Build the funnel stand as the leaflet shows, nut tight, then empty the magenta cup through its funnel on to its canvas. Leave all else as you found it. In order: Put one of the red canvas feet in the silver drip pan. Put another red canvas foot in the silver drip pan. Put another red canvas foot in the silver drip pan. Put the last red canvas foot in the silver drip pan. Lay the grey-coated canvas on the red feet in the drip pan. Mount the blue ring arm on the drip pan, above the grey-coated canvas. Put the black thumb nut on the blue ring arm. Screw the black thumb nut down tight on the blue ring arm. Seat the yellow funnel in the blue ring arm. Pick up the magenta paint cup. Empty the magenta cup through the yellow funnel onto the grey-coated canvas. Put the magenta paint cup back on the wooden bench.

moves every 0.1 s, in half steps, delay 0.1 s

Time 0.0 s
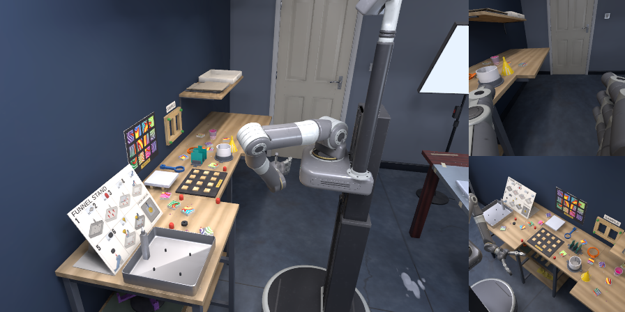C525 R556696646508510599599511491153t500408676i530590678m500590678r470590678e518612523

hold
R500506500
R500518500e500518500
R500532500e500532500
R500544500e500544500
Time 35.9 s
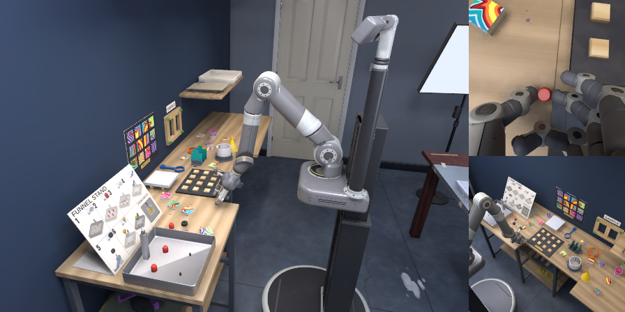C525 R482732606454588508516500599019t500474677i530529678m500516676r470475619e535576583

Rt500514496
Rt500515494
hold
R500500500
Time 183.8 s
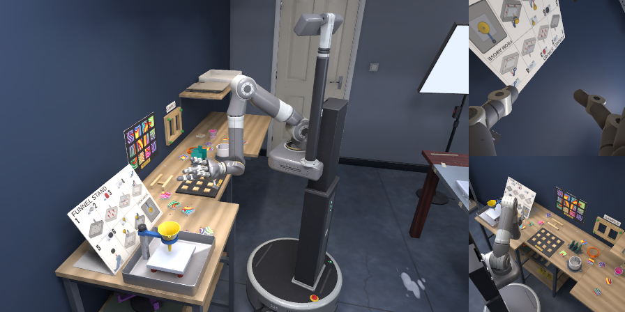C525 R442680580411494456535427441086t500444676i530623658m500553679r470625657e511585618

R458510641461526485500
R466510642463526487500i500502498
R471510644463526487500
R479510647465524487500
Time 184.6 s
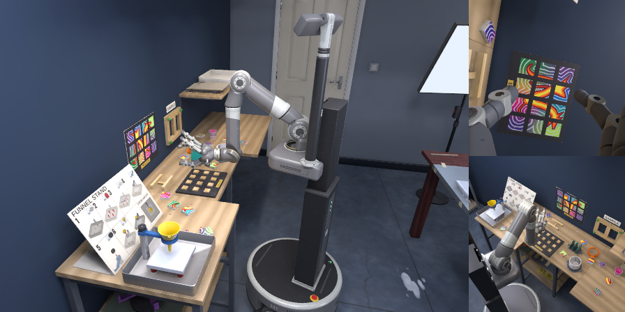C525 R431684645400501495500401487086t500444676i530623659m500553678r470624657e508586652

R521508646466524495500
R530510643466524501500e518506572
R536510642465526507500e519514576
R542510638465528509500e525518580
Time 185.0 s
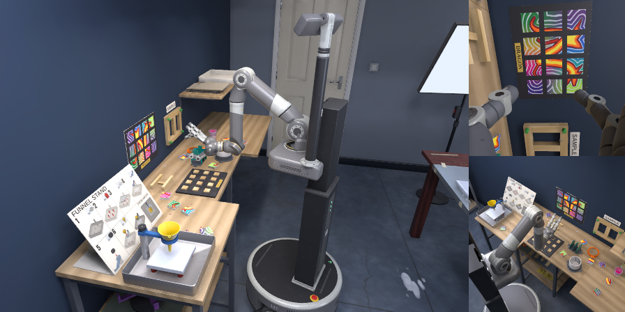C525 R436686678401504512498401514086t500444676i530622659m500553678r470624657e513585668

R550510639465530511500e529518581
R556510635463530513500e535516577
R561512630461530513500e542512570
R563510630459532514500e545506562
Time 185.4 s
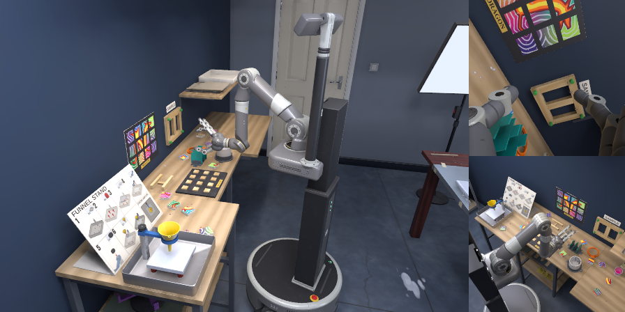C525 R447689710406502534512410541086t500444676i530622659m500553678r470624657e520588686

R563510632459534514500
R553512633459534512500
R540510636459534512500
R528508639459534512500
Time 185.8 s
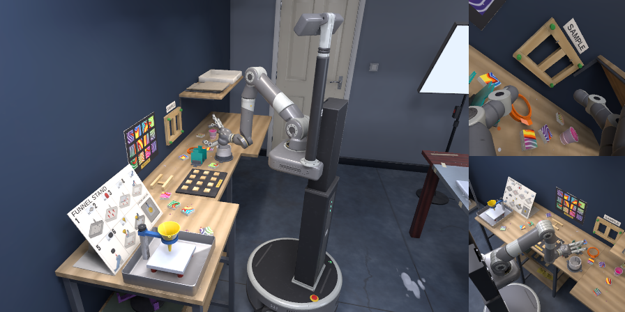C525 R460691740417508555534429562086t500444676i530622659m500553678r470624657e530589698

R517508644459532512500e525490510
R511508646461532511500
R509510645461532511500
R509514645461532511500
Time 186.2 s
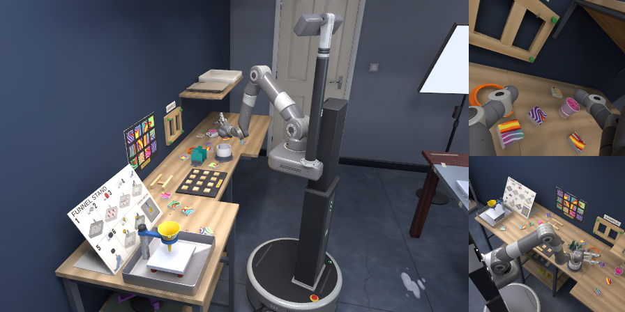C525 R464694773431519570557455569086t500444676i530622659m500553678r470624657e537587703

R510522643461530511500
R508536635459530510500
R507550625459530508500
R505560603465528509500
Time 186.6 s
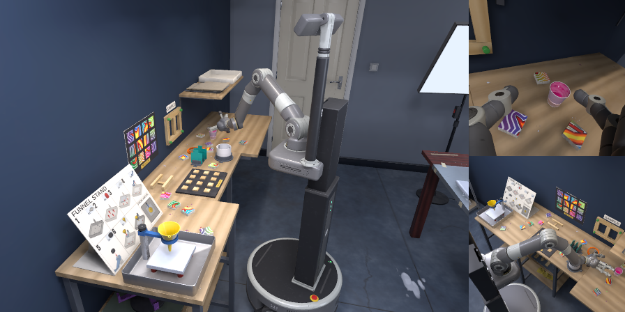C525 R467701805445536576576483563086t500444676i530622659m500553678r470624657e541593709

R501564576471524508500
R500554546478516504500
R498538522486510503500
R497520508
